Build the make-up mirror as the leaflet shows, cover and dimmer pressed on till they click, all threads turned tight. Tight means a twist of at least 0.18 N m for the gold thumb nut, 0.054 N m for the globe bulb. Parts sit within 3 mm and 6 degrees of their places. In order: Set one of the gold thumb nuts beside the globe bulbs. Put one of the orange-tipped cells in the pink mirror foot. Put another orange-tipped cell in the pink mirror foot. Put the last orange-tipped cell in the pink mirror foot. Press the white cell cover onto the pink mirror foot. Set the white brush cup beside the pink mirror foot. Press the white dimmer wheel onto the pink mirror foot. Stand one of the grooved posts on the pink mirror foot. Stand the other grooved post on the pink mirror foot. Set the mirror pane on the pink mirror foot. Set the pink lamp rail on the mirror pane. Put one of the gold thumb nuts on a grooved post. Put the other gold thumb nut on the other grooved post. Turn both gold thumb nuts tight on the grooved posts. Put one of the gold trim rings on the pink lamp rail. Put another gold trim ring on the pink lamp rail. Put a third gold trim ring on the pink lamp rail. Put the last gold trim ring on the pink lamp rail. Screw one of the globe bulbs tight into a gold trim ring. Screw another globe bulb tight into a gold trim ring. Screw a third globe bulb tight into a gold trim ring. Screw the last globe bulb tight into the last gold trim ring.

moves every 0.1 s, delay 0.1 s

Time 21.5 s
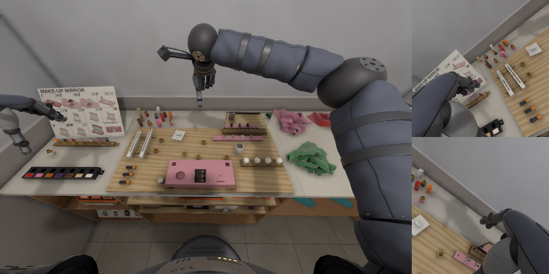C548 R494572368500600500501500600096t515488623i523606624m506606625r490540568l479538564e569534312 L391567312500600500500500400096t515512623i521394624m504394625r487393622l472396602e362573238 E500548

R499510498500495500500t500512501i500485501m500488500r500500499
R499521496500488500500t500512501i501486500m500488500
R499538493500479500500t500513500i501489500m500488500e520522500
R498552491500472500500t500512500i500488500m500488500e523527499
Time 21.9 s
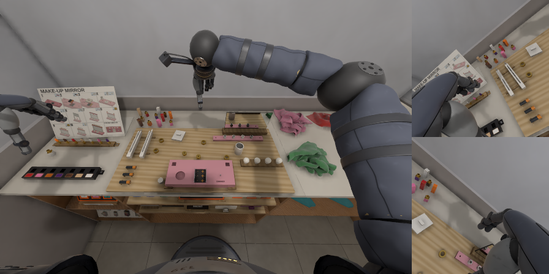C548 R493578367500600500488500599077t515500624i524590625m506594625r490540566l478539560e573539313 L392567312500600500499500400096t515512623i521394624m504394625r487393622l472396602e362573238 E500548

R498560489500469500500t500513500i500487500m500488500
R497561488500467500500t500512500i500490500m500488500
R496562488500466500500t500509500m500490500
R496562488500466501500t500503500m501495500e510536496
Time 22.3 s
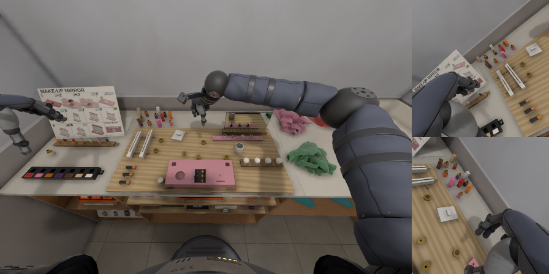C548 R492600362501600500450501586050t515514624i524577625m506581625r490540566l478539560e580550312 L391566312500600500499500400096t515512623i521394624m504394625r487393622l472396602e362573238 E500548

R497562488500467501500t500502500i500499500m501497500e505533496
R497561489501468500500t500503499i500497499m500497499
R497559490501469500500t501515498i499492499m499492498r500501498l501500498
R497554491500472500500t500505500i500498500m500497500r500501500l501500499
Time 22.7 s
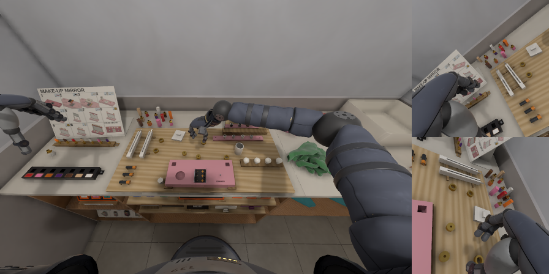C548 R490627357501600500415501553040t515519624i524574625m507574625r490540566l478539560e582565310 L391566312500600500500500400096t515512623i521394624m504394625r487393622l472396602e362573238 E500548

R498540494500482500500t500497501i500503501m500503501r500500501
R499525497501491500500l500500501
R500511499
hold
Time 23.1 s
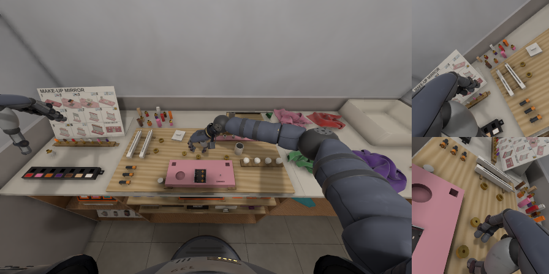C548 R489646354501600501403500526038t515521625i524574626m506574625r490540566l479539559e578578309 L391566312500600500500500400096t515512623i521394624m504394625r487393622l472396602e362573238 E500548

R501500500500500500500
hold
hold
R498507499
